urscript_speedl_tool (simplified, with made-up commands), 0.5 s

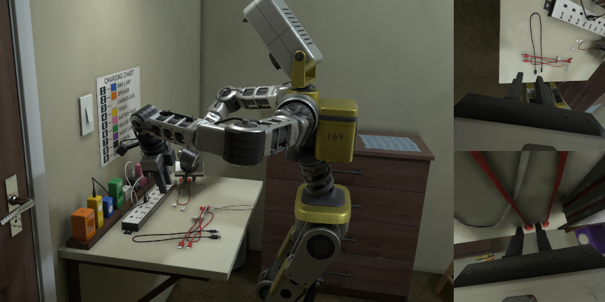R -133 657 1763, -5 67 74, -100 0 -7, 25. L -154 459 1176, 17 93 32, 19 -35 92, 27. Base. Camera 672, 1 29 96, 100 -3 0

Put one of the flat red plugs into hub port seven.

right: speedl(in_tool([0.000, 0.000, 0.001, 0.01, 0.00, 0.01]), a=5)
right: rq_move(255)
left: speedl(in_tool([0.000, 0.000, 0.000, 0.00, 0.00, 0.00]), a=5)
left: rq_move(193)
set_base([0.000, 0.000, 0.000])
